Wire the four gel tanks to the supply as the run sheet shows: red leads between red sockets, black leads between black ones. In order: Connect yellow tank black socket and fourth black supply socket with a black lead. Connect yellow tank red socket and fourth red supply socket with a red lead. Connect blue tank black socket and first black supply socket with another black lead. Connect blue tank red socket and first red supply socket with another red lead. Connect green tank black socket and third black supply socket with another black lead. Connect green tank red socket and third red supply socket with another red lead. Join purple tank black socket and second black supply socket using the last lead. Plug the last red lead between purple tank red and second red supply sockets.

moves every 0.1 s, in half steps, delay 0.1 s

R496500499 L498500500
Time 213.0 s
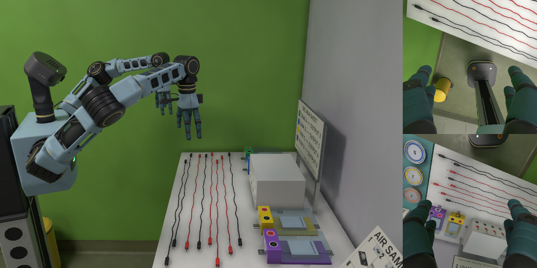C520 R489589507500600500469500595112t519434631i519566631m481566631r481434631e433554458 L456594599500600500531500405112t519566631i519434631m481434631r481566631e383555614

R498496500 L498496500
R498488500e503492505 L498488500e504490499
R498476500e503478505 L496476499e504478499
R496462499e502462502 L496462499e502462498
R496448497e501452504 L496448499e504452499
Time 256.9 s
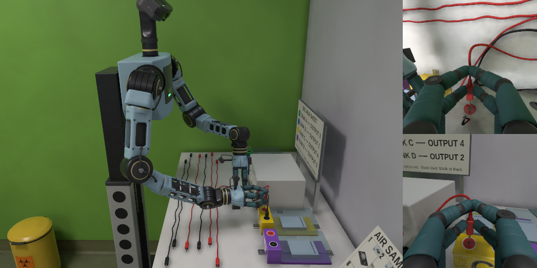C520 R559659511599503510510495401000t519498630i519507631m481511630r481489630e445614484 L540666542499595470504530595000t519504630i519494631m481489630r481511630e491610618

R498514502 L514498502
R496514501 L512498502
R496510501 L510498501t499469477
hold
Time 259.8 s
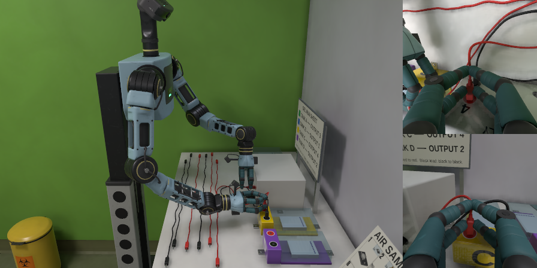C520 R559665511599503510510495401000t519498630i519507631m481511630r481489630e448614485 L546665542499595470504530595000t519504630i519494631m481489630r481511630e495607615

Rt500501496i500489492m500486493r500513493 Lt500498496i500510492m500513493r500487493
Rt500486501i500509499m500504500r500495500 Lt500512501i500490500m500495501r500504501
Rt500485502i500513501m500507501r500493501 Lt500514502i500487501m500492501r500506501
Rt500488502i500514502m500507501r500493501 Lt500514503i500487502m500492501r500506501
Rt500495501 Lt500506501i500493501m500495501r500505500
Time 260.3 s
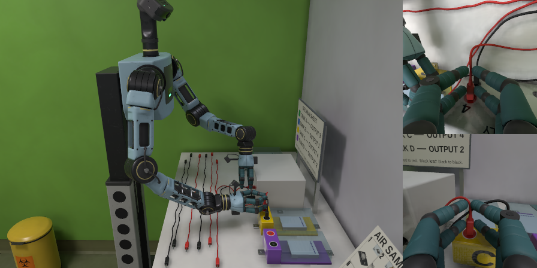C520 R558665511599503510510495401003t519490630i519509629m481514631r481486630e448614485 L546665542499595470504530595003t519510630i519491630m481487630r481514631e495607615

Rt500499500m500502500r500498500 L500502502t500501500i500498500m500499500r500502500
R496500499i500504500m500500499 L500498502r500499500
R474494500m500499500 L491480507t500499500r500499500
R448490499i500502500 L480458515
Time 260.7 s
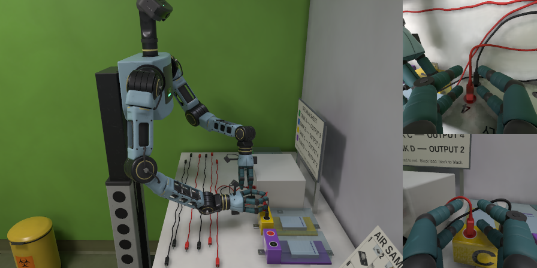C520 R558665511599503510510495401021t519482631i519519631m481519631r481482631e448614485 L546665542499595470504530595021t519519631i519482631m481481631r481519631e495607615

R428486498493494505500 L465444535502494500500
R418484496486488512500i500499500 L452442556502488500500
R419484490479480519500i500498500 L442458583504478503500
R423486485474476525500i500497500 L437478602506472503500
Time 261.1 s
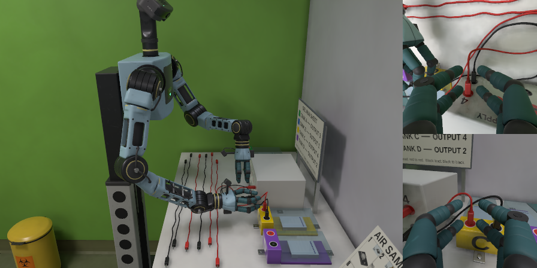C520 R551664511599505511511494401023t519482631i519521631m481518631r481482631e439612482 L543659545500596470503530595020t519518631i519482631m481482631r481518631e492610621

R432488478472472528500i500498500 L437500614507464505500
R441492475469472530500 L439512621509460505500
R449494473469470530500 L442520621509458505500e414510583
R453496473469470530500 L448520622509456505500
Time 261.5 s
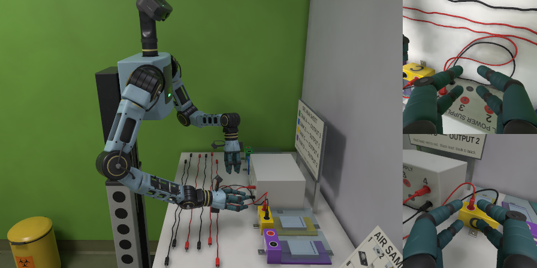C520 R538662508594524523528482406020t519482631i519518631m481518631r481482631e429604472 L532656563504596474484527595020t519518631i519482631m481482631r481518631e481613635

R457498474469470530500 L457518617509454505500
R461498474469472530500 L464516612509452505500
R463500475469472530500 L472512609509452505500
R465500477468472530500 L477510606509454505500
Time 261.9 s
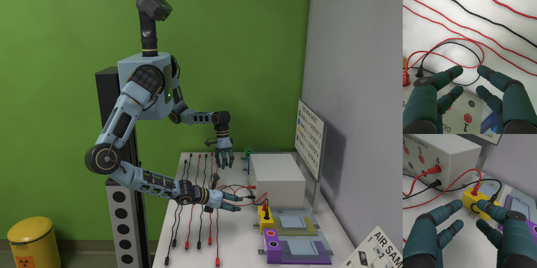C520 R531662504584543532546473416020t519482631i519518631m481518631r481482631e425596464 L525659581507598479461522589020t519518631i519482631m481482631r481518631e468613647

R465500477468472530500 L483508603509454505500
R467500479469472530500 L488506601507454505500
R467500479469472530500 L488506599507454505500
R467502479469472530500 L488506599507454505500
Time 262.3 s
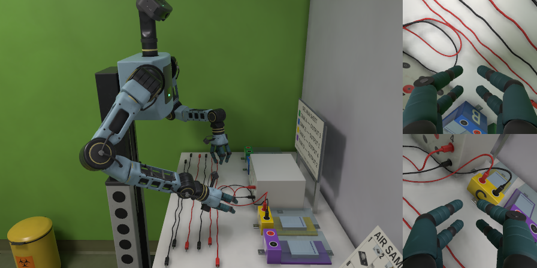C520 R525663500570562535563468429020t519482631i519518631m481518631r481482631e423591460 L523660598508599485438517577020t519518631i519482631m481482631r481518631e460610655

R467502477469472530500 L486506601507454507500
R467502477469472532500 L481506602507452507500
R465502477467472532500 L479508608507452507500e450476527
R463502477467472532500 L474510611507454507500e446474525
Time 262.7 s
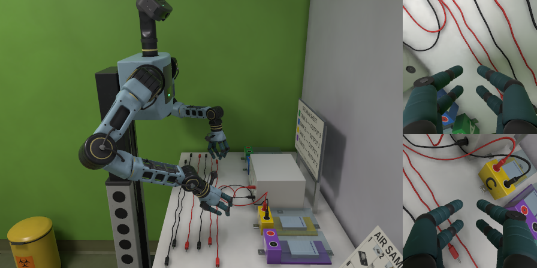C520 R519664496553578533578470446020t519482631i519518631m481518631r481482631e426586455 L521661614508599490420512559020t519518631i519482631m481482631r481518631e452607662

R461502476469470530500 L469514619507454507500
R457504476469470530500 L463516622507456507500
R455506473469472532500 L460520626507456507500
R452510471469472532500 L458524627507460507500
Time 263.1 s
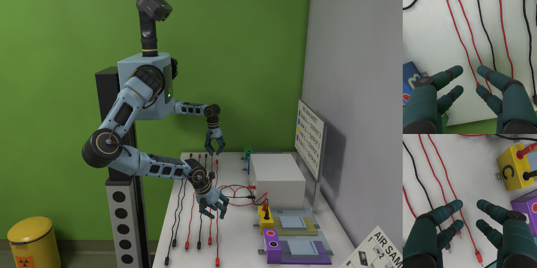C520 R513665493534591525590476464020t519482631i519518631m481518631r481482631e432581449 L517663632506600495407507537020t519518631i519482631m481482631r481518631e444602666

R448518468467472532500 L458530627505464507500
R446526468469472530500 L458536623505468507500
R450534471472474528500 L462540610505472507500
R453538475474478525500 L466540594503476505500
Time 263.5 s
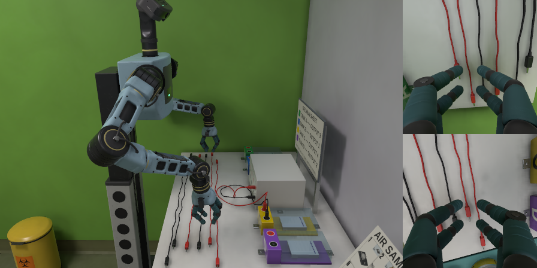C520 R504667488515598513598488482020t519482631i519518631m481518631r481482631e438579446 L510668652503600498401503517020t519518631i519482631m481482631r481518631e436596668

R462538481481482520500 L475534573504484503500
R468534485486488514500 L483528552502490502500
R479524491491492509500 L488518531502494502500
hold
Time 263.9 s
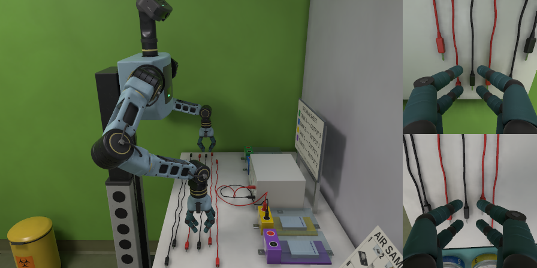C520 R498673484503600503600497493020t519482631i519518631m481518631r481482631e439582447 L506673664501600499400501507020t519518631i519482631m481482631r481518631e433595669

hold
hold
hold
hold
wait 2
